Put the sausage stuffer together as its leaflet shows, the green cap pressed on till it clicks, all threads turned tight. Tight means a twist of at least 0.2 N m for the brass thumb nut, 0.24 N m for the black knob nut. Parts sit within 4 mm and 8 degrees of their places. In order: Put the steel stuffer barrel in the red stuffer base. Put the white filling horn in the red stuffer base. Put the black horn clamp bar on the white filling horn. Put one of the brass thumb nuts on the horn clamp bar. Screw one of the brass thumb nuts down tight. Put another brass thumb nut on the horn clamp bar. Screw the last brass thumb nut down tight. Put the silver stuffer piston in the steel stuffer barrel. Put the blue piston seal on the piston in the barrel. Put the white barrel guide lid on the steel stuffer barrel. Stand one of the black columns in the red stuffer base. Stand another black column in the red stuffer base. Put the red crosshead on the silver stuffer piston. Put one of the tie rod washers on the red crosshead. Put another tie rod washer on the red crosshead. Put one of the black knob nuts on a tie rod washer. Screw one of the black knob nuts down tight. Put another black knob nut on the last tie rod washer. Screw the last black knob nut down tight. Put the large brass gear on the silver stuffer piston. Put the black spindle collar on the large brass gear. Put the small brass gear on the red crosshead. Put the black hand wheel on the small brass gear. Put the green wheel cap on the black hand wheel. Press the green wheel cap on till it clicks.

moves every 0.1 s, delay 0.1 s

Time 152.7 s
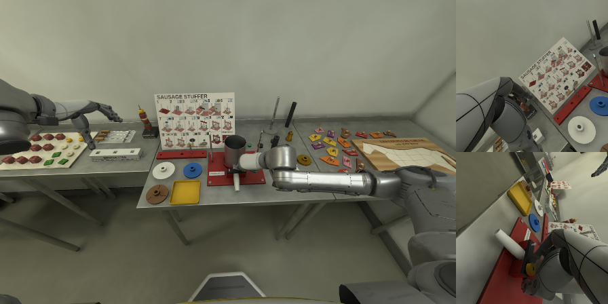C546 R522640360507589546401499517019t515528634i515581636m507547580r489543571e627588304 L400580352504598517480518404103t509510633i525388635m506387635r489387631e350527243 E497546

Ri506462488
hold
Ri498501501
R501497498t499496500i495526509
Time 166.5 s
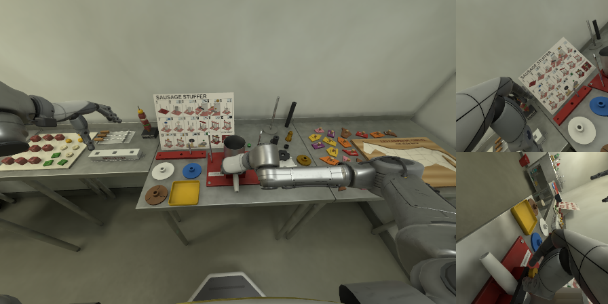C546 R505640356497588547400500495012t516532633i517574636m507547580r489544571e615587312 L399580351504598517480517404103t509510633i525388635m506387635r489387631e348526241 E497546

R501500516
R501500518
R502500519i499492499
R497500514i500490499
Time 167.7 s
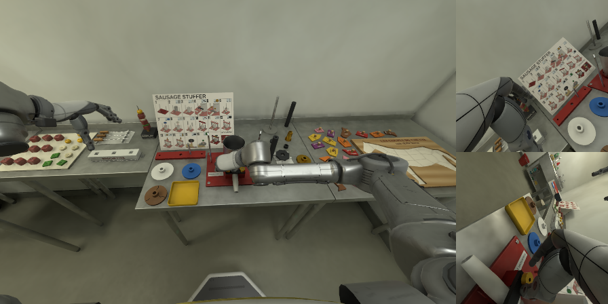C546 R498640356498588547400500495022t514521635i517573635m507547580r489544571e608590315 L399580351504598517480517404103t509510633i525388635m506387635r489387631e348526240 E497546

R518499491t502512498
R526499501
R518499509t500499500
R507500514t499496501
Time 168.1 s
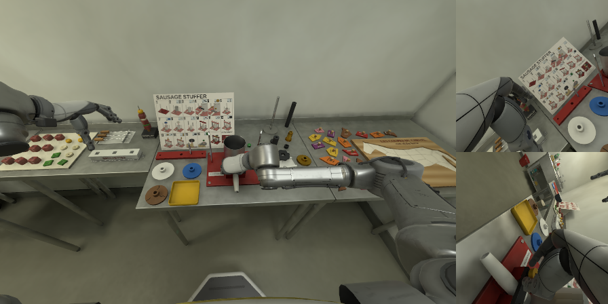C546 R505640356497588547400500495012t516532633i517574635m507547580r489544571e615588312 L399580351504598517480517404103t509510633i525388635m506387635r489387631e348526241 E497546

R501500516
R501500518
R502500519i499492499
R498500514i500491499
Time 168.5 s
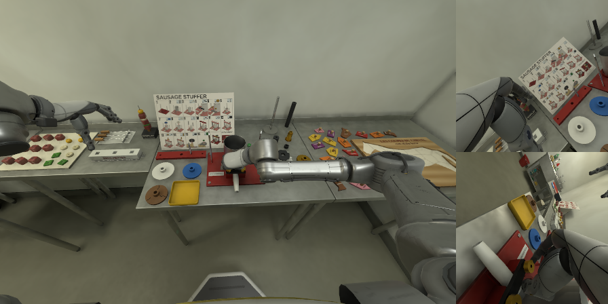C546 R505640363498588547400500495017t515528634i516577636m507547580r489544571e614585314 L399581351504598517480517404103t509510633i525388635m506387635r489387631e349526241 E497546

R483499505i500492499
R475498496i500499500
R483498489i500501500
R496499485i500502500
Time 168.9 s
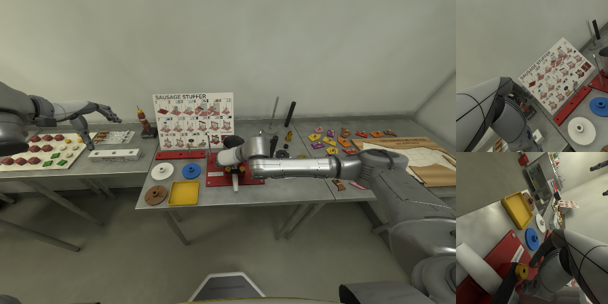C546 R497640363498588547400501495017t514526635i516572635m507547580r489544571e607588317 L399580351504598517480517404103t509510633i525388635m506387635r489387631e349526240 E497546

R501500482
R502499481t501507499
R500499480t502510499
R504498484t502512498
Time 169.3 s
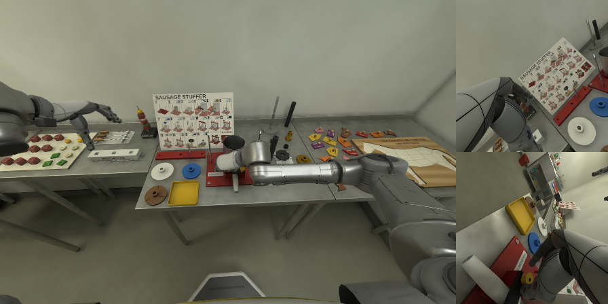C546 R498640356498588547400500495022t514521635i516573635m507547580r489544571e608590315 L399580351504598517480517404103t509510633i525388635m506387635r489387631e348526240 E497546

R518499491t502512498
R526500501
R519500509t500499500
R507499513t499496501
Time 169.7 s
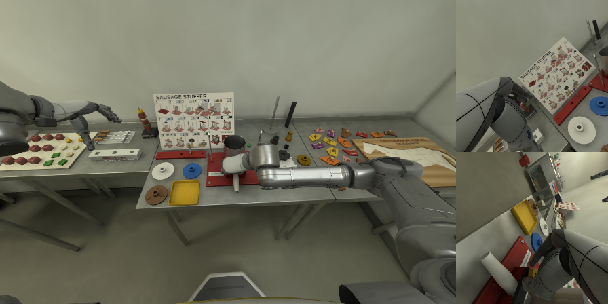C546 R505640356497588547400500495012t516532633i517574635m507547580r489544571e615588312 L399580351504598517480517404103t509510633i525388635m506387635r489387631e349526241 E497546

R501499516
R501500519
R502501519i499492499
R497500514i500490499
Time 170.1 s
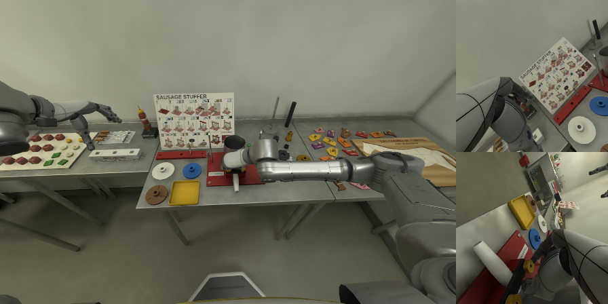C546 R505640363498588547400500495017t515528634i516578636m507547580r489544571e614585314 L399581351504598517480517404103t509510633i525388635m506387635r489387631e349526241 E497546

R483499505i500492499
R475498496i500498500
R483498489i500502500
R496499486
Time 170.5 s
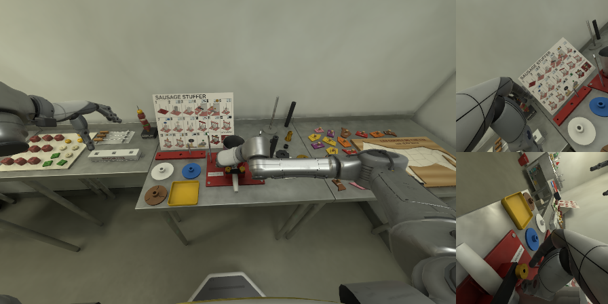C546 R497640363498588547400501495017t514526635i516571635m507547580r489544571e607588317 L399580351504598517480517404103t509510633i525388635m506387635r489387631e349526240 E497546

R501499482
R502499480t501507499
R500499480t502510498
R505499484t502512498e507501495
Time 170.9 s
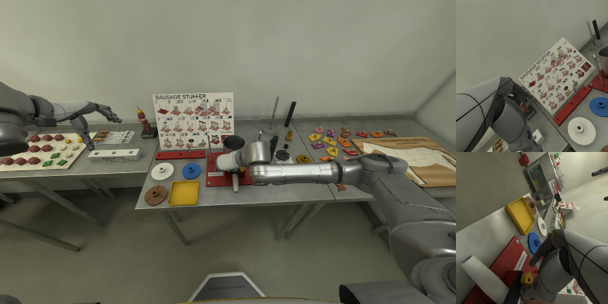C546 R497640356498588547400500495022t514521635i516573635m507547580r489544571e608590315 L399580351504598517480517404103t509510633i525388635m506387635r489387631e348526240 E497546

R518499491t502512498e517493492
R526500501t501507499e521488491
R518500508t500499500
R507500513t499496501
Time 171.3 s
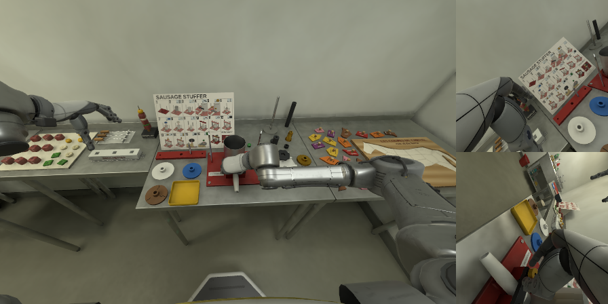C546 R505640356498588547400500495012t516532633i517574635m507547580r489544571e615587312 L399580351504598517480517404103t509510633i525388635m506387635r489387631e349526241 E497546

R501500516
R501500519
R502500519i499492499
R497500514i500490499
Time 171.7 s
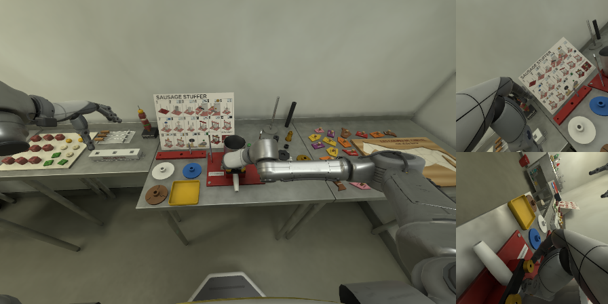C546 R505640363498589546400500495018t515528634i516577636m507547580r489544571e614584315 L399581351504598517480517404103t509510633i525388635m506387635r489387631e349526241 E497546

R483499505i500492499
R475498496i500499500
R483498489i500502500
R496499485
